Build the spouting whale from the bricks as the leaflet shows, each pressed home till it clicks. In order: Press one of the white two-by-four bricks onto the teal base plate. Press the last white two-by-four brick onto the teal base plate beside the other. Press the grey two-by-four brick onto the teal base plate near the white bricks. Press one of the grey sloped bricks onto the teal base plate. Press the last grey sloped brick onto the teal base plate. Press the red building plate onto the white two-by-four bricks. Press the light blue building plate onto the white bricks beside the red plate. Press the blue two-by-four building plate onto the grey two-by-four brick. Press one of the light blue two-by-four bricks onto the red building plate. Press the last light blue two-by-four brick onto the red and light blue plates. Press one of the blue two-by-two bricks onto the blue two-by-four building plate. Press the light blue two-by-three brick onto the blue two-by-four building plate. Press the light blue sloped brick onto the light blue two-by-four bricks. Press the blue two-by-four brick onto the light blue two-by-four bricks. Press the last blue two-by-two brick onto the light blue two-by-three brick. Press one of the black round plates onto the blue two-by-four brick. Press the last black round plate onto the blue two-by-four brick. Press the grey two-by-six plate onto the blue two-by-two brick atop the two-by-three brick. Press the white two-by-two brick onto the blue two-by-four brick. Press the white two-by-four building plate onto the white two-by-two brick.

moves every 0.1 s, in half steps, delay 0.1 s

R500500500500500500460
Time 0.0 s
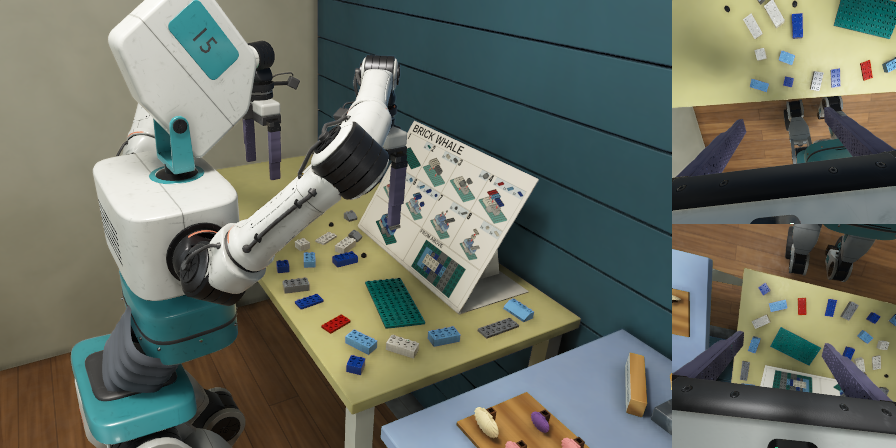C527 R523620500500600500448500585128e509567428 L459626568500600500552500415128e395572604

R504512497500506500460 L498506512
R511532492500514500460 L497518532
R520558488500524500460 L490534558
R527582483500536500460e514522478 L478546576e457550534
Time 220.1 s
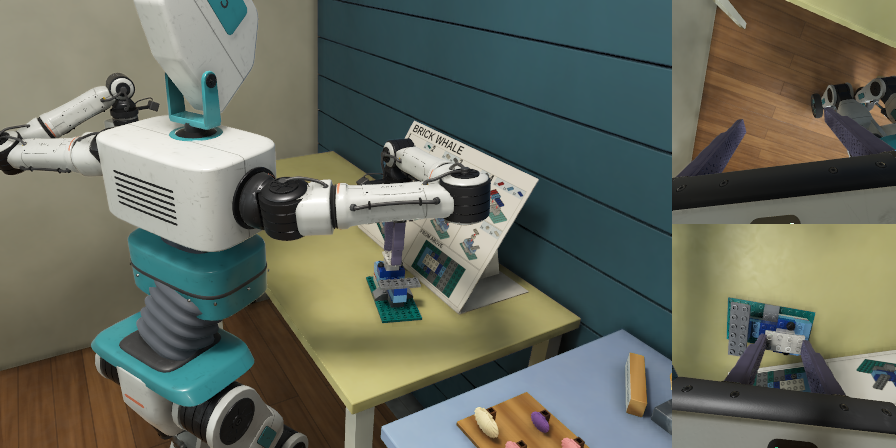C527 R540673544500600501483499598057e561600471 L367652602500600500582500443128e311616564

R501522498
hold
hold
R501510498
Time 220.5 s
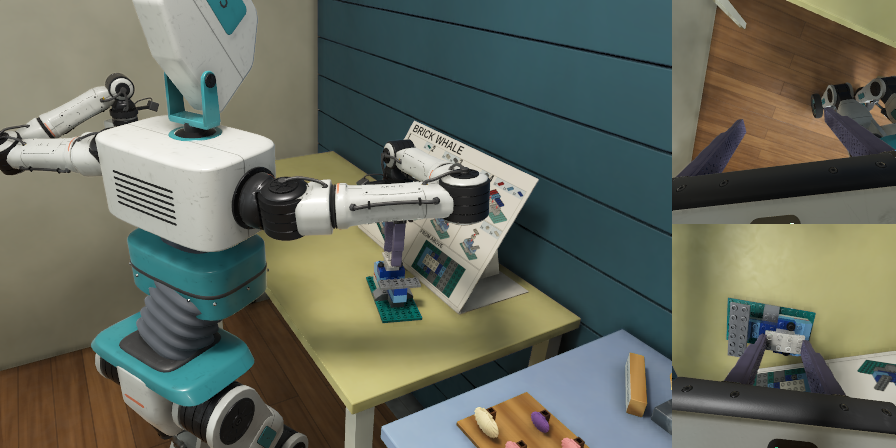C527 R540673544500600501483499598057e561600472 L367652602500600500582500443128e311616564

R501502498498498499510
R501498498498498499506e500492500
Re499492502
hold
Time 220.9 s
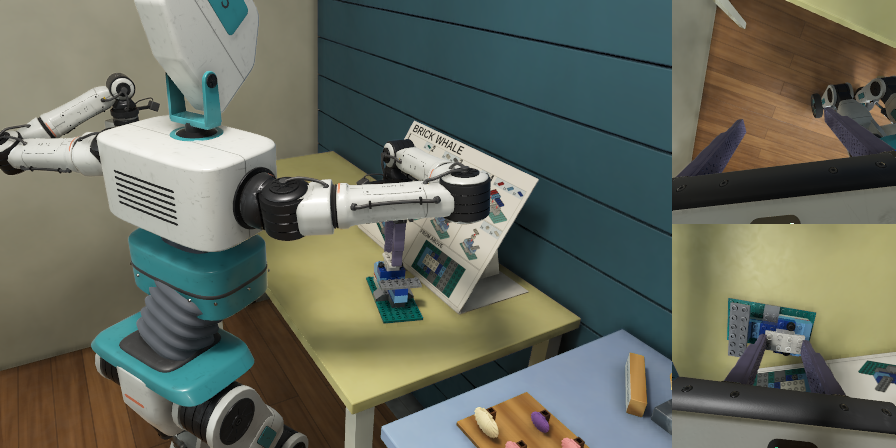C527 R540673544500600500482500598057e560599472 L367652602500600500582500443128e311616564

hold
hold
hold
hold
R501498498
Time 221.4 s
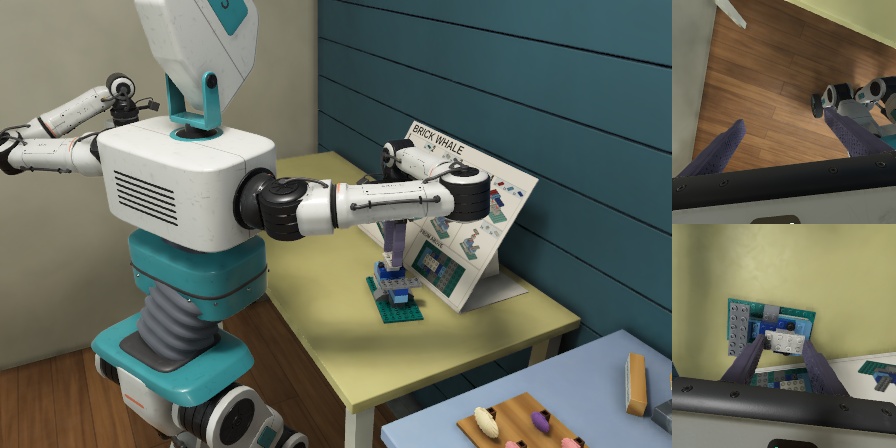C527 R540673544500600500482500598063e560599472 L367652602500600500582500443128e311616564

R505480496
R511458492
R534442479
R557434464500502500538
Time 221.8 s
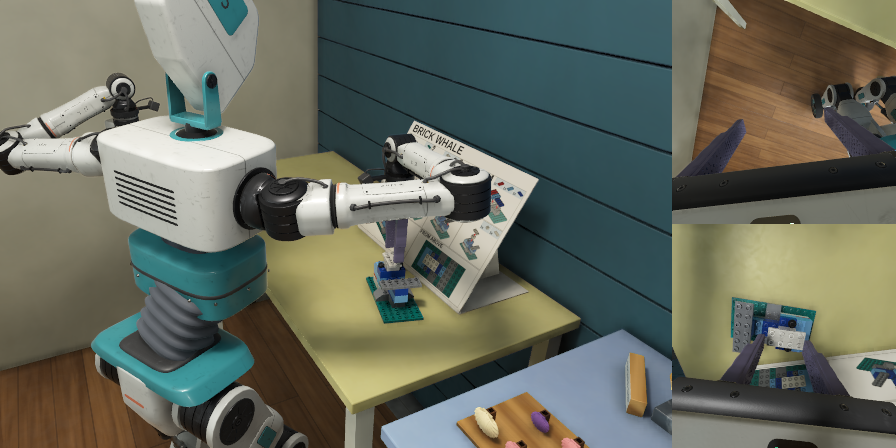C527 R543665541500600500481500598063e560597468 L367652602500600500582500443128e311616564

R571436456
R572444454
R559464461
R542482472
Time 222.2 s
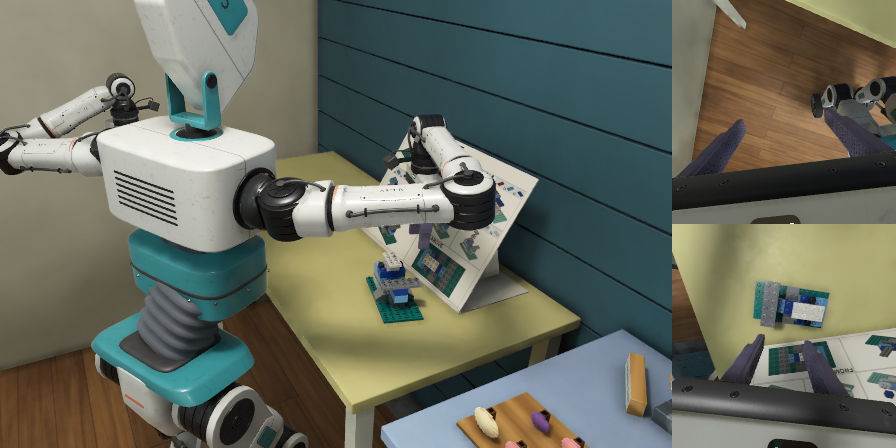C527 R558653532500600501482499598084e559596458 L367652602500600500582500443128e311616564

R524494485
R508498497500502500500
hold
hold
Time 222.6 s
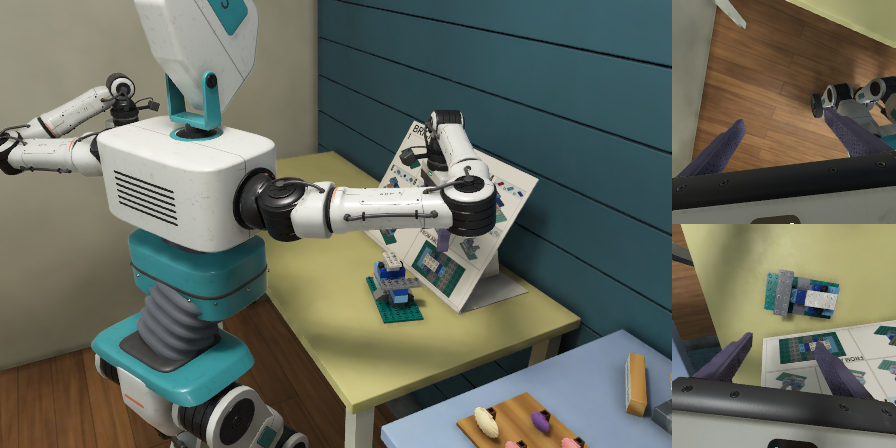C527 R561652531500600500483500599101e559596456 L367652602500600500582500443128e311616564

hold
hold
hold
hold
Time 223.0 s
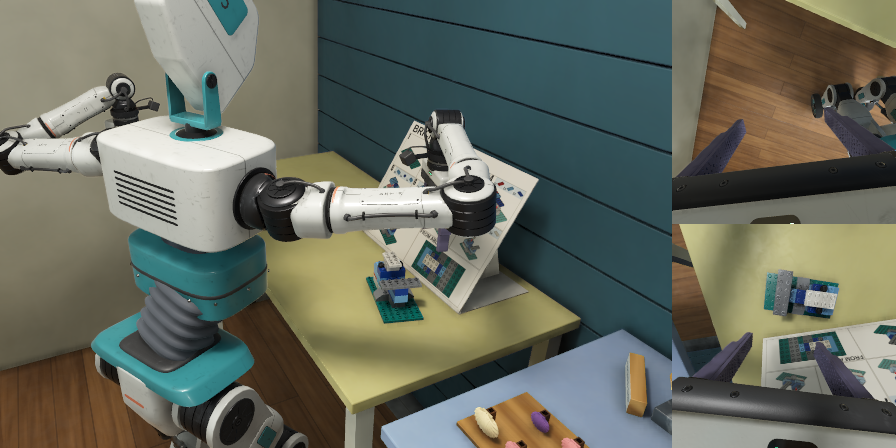C527 R561652531500600500483500599101e559596456 L367652602500600500582500443128e311616564

hold
hold
hold
hold
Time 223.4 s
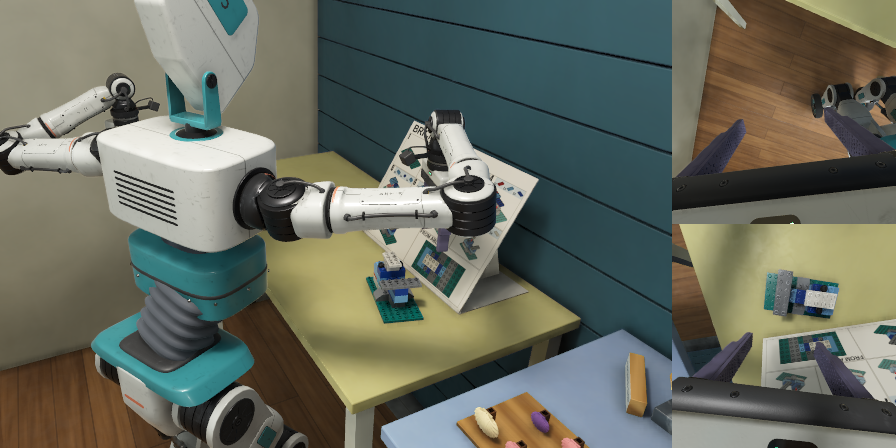C527 R561652531500600500483500599101e559596456 L367652602500600500582500443128e311616564

done
